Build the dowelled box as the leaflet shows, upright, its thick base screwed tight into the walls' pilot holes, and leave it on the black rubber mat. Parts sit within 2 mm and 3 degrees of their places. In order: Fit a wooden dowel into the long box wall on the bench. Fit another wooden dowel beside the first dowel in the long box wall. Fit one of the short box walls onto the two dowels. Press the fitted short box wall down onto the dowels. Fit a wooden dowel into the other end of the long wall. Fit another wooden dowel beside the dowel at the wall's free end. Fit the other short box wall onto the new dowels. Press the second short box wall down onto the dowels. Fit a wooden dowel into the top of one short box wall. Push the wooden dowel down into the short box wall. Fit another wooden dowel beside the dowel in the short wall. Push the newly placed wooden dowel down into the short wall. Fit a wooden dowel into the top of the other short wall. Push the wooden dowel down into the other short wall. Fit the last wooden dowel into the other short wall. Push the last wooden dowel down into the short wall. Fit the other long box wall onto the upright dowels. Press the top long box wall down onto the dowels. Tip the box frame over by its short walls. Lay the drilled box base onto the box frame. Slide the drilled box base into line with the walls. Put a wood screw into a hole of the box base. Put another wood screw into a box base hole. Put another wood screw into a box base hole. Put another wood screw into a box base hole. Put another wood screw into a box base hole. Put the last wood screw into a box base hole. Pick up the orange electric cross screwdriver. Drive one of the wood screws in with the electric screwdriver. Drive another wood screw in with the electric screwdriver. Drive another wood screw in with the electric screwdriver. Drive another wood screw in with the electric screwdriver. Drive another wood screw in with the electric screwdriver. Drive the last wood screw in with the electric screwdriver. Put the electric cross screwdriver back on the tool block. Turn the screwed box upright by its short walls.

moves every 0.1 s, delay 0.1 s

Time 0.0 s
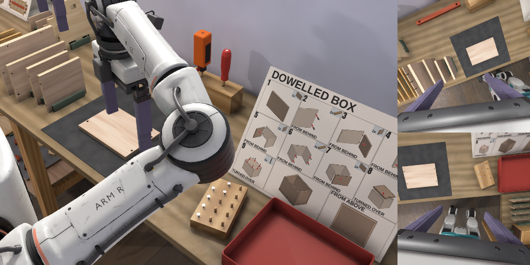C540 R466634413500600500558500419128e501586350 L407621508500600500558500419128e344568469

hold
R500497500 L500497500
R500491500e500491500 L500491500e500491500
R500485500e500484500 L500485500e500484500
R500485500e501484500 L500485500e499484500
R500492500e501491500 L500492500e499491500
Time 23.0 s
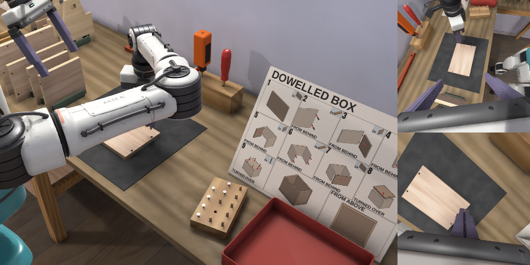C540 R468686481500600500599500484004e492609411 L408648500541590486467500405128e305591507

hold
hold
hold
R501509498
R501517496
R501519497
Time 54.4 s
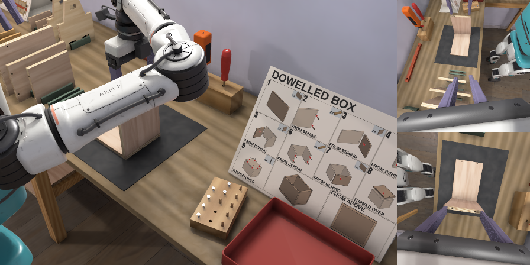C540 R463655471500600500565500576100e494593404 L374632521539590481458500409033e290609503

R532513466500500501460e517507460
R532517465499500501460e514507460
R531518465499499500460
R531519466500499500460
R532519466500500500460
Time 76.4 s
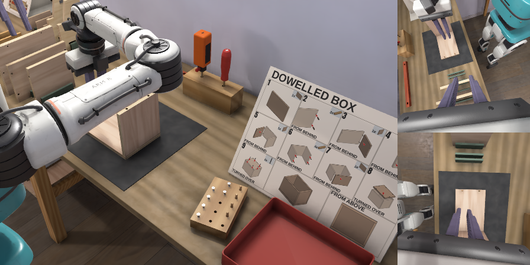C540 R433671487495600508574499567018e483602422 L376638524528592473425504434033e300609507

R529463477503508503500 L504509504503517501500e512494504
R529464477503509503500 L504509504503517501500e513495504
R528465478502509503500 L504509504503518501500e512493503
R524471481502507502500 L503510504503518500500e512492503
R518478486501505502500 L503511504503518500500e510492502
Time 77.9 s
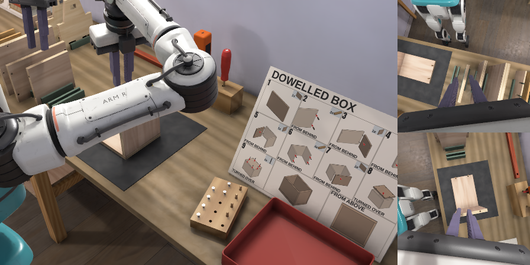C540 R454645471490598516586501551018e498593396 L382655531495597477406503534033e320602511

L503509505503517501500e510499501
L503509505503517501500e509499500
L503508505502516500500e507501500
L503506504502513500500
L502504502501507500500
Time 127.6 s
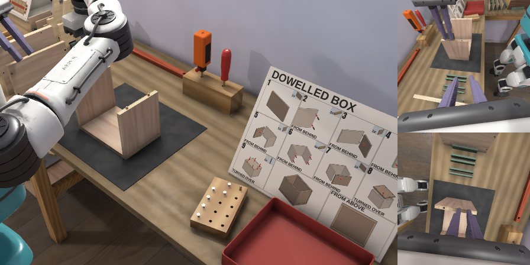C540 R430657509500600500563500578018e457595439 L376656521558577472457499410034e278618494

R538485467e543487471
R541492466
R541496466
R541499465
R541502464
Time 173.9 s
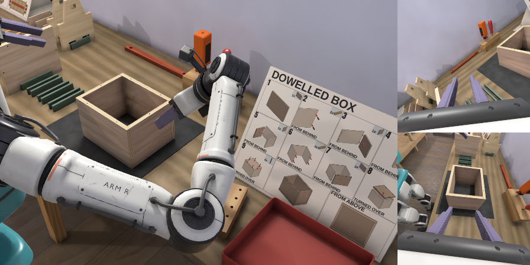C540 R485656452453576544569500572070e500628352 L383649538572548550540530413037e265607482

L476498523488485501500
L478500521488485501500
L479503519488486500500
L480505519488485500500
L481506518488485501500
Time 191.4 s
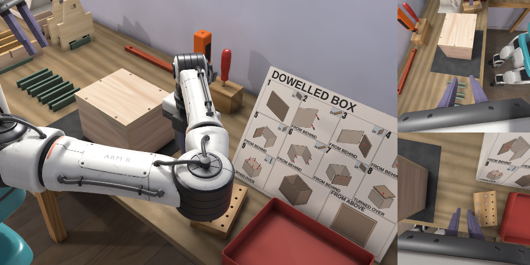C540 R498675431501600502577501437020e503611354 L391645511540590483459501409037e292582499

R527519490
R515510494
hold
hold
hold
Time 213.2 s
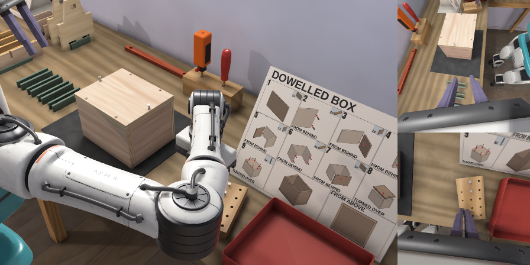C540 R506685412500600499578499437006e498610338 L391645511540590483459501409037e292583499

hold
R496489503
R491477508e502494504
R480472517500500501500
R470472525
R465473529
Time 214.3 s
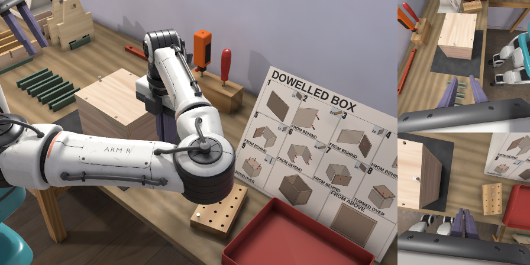C540 R482662432500600499578500437006e504606362 L391645511540590483459501409037e293582499

R465476531
R464479532
R462484533
R461490533501500500500
R466495528
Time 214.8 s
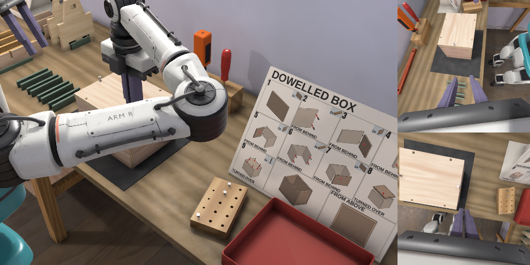C540 R462650449500600499578500437006e502599388 L391645511540590483459501409037e293582499

R474498522
R486500512
R496500504
hold
hold
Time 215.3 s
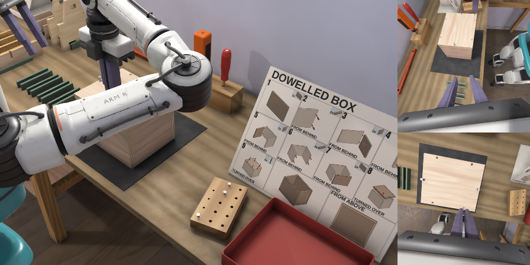C540 R450649459500600500578500437006e496597402 L391645511540590483459501409037e292582499

hold
hold
hold
R499510499
R498518497e502505498
R499519498
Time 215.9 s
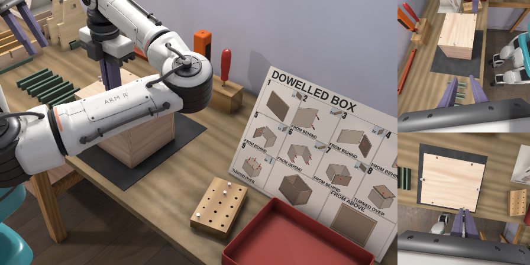C540 R451649459500600500578500437006e497598401 L391645511540590483459501409037e292582499

R500516499
R500514500
R500513500
R500508500
hold
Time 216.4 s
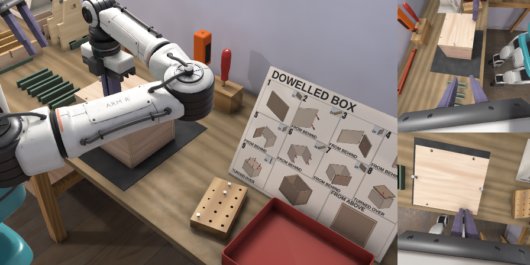C540 R450658458500600500578500437006e497601401 L391645511540590483459501409037e292582499

hold
R500501500500500499514
hold
R500501500500500500500
hold
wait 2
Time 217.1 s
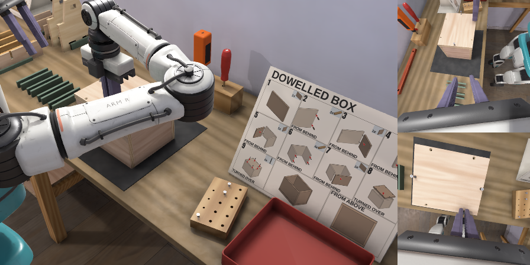C540 R450660458500600500578500437006e497602401 L391645511540590483459501409037e292582499

hold
hold
hold
hold
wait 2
R500487500
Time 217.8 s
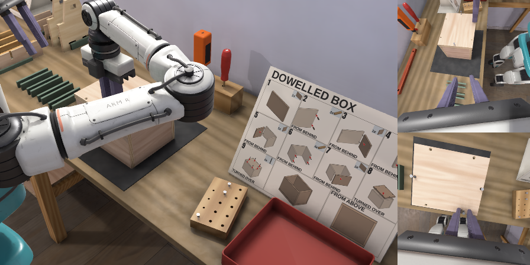C540 R450660458500600500578500437020e497602401 L391645511540590483459501409037e292582499

R503477498
R513482488
R525494477500501500500
R532505471
R534513468500501500500
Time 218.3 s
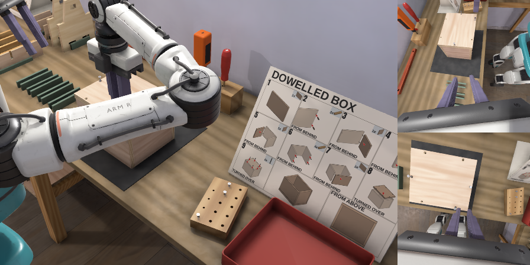C540 R457653452500600501577500436020e500600394 L391645511540590483459501409037e292582499

R533518467e509509452
R531521467e506508451
R531522467
R530523467
R530524467
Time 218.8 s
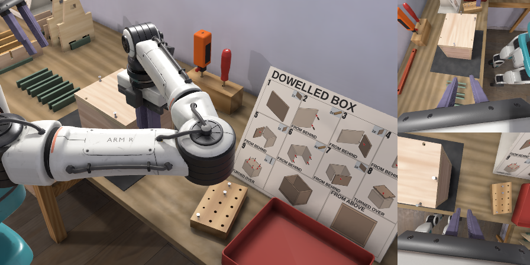C540 R475664434500600501577501436020e504605367 L391645511540590483459501409037e292582499

R530525468
R530525468
R530524467499499500500
R530523467
R530522469
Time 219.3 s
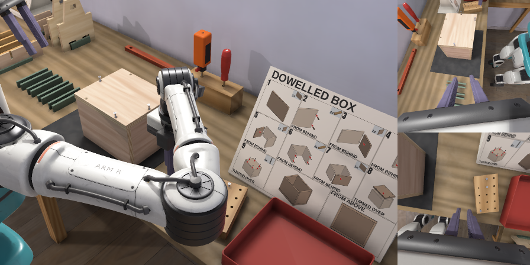C540 R492678416499600500577501437020e500608343 L391645511540590483459501409037e292582499

R527519474500500499500
R521514480
R512508489
R504502496
hold
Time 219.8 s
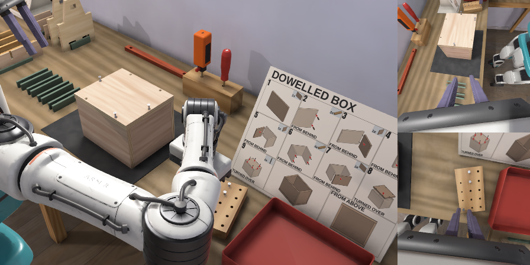C540 R503685405500600500578500437020e495608331 L391645511540590483459501409037e292582499

hold
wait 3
R500509501
R500517501
R500519501
R500515500
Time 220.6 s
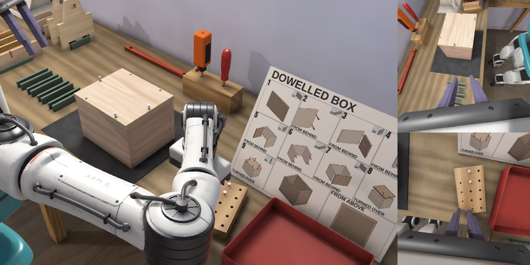C540 R503689405500600500578500437020e495608332 L391645511540590483459501409037e292582499

R500508500500499500500
hold
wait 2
R500500500500500500480
hold
hold
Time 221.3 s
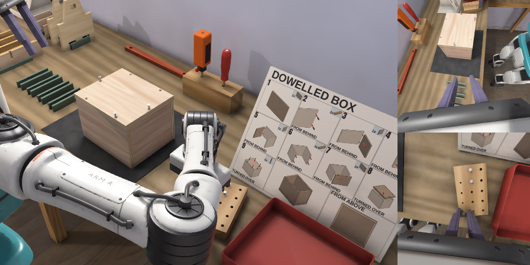C540 R503693406500600500578500437020e496609333 L391645511540590483459501409037e292582499

hold
hold
hold
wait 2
R500492500
R500485500
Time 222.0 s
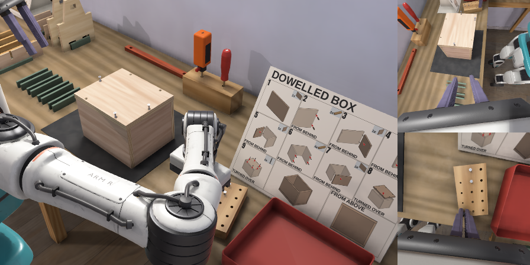C540 R502693406500600500578500437006e496609333 L391645511540590483459501409037e292582499

R500483500
R500486500
R500492500
R500497500
hold
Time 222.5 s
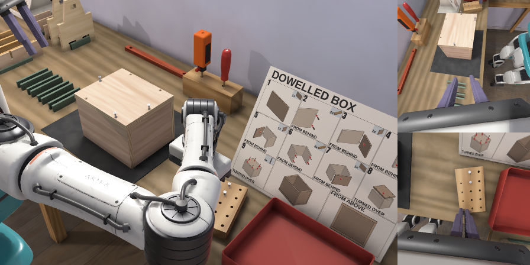C540 R502686406500600500578500437006e495608332 L391645511540590483459501409037e292582499

R500500500
R500499500
R497489502500501500500
R491479506500501501500
R479475515501501501500
R468477524501501501500
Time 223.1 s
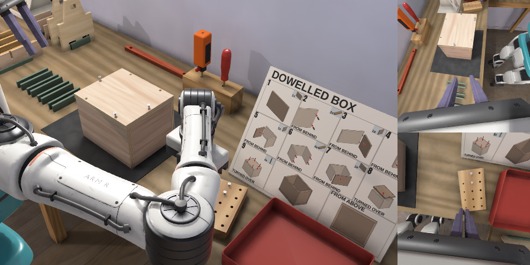C540 R500680407499600500577500437006e495608332 L391645511540590483459501409037e292582499

R463479528500501501500
R462480529e514497535
R461481529500500502500
R461481529
R461483529
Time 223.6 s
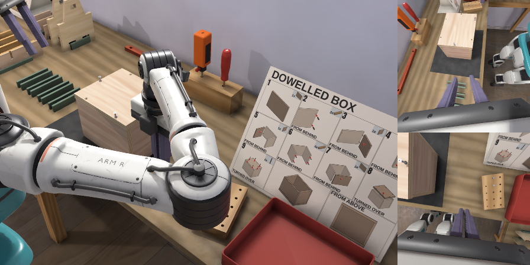C540 R479668423498600500577502436006e502607348 L391645511540590483459501409037e293582499

R462483530501501501500
R462483531e502490550
R462483531
R463483532
R463484533
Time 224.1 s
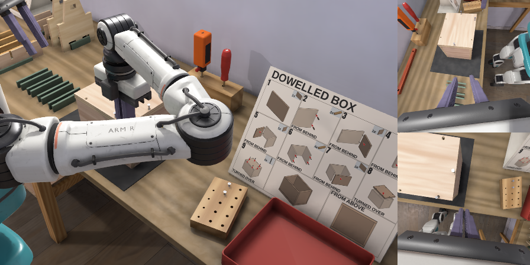C540 R460660437498600501576502435006e504603376 L391645511540590483459501409037e293582499

R464486534500499500500
R466487536
R468488538500499500500
R470490540
R472493542501499499500e472489542
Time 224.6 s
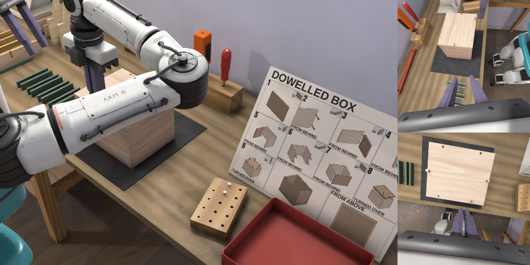C540 R439651459498600499577501436006e495598405 L391645511540590483459501409037e293582499

R475495543501498499500e470490538
R480497538
R485499530501499499500
R493500517
R499500506
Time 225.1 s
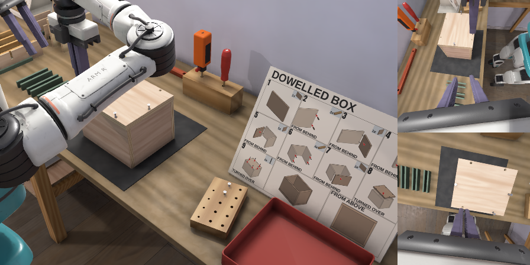C540 R428649478500600499578499438006e480594424 L391645511540590483459501409037e292582499

R501500501
hold
hold
hold
hold
R500509498
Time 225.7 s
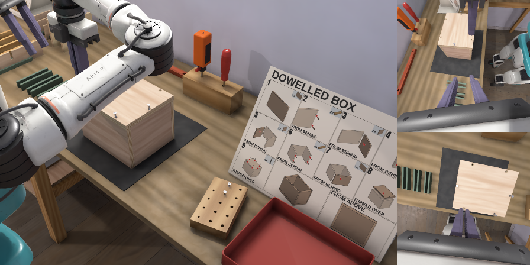C540 R428649479500600500578500438006e479594425 L391645511540590483459501409037e292582499

R499518497
R500519498
R500516500
R500514500
R500513500
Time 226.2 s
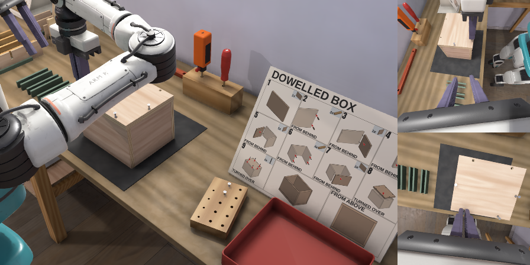C540 R428657478500600500578500438006e480598425 L391645511540590483459501409037e292582499

R500507500
R500502500
hold
hold
R500501500500500500514
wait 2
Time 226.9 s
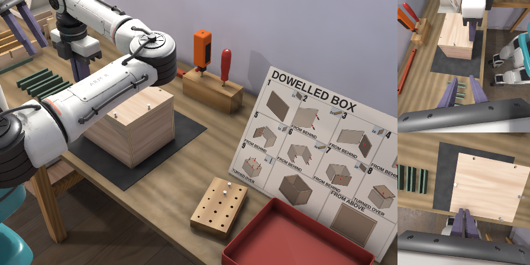C540 R428660478500600500578500438006e480599425 L391645511540590483459501409037e292582499

hold
hold
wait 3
R500486500
R503474498
R517476489e512487486
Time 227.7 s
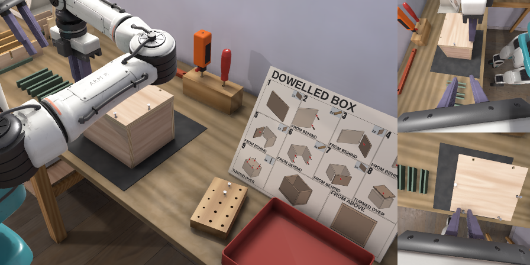C540 R428656478500600500578500438020e480599424 L391645511540590483459501409037e292582499

R533486479501500500500e525493471
R543494473e531499462
R546499472
R546504472500500500500
R546507472
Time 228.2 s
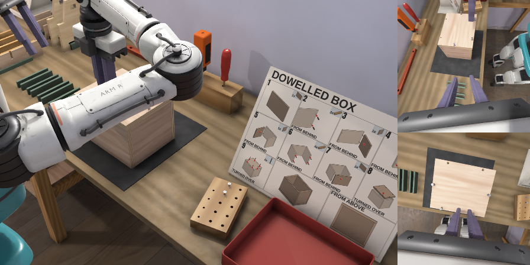C540 R448651466500600502578501438020e492596409 L391645511540590483459501409037e292582499

R546509473
R546512474
R545515474
R544517474e509507457
R544519475
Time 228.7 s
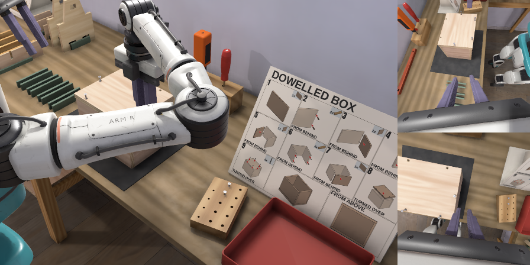C540 R470657453499600502578502438020e503602384 L391645511540590483459501409037e292582499

R544521476
R543523475
R542524475
R541525475499501499500
R540526475
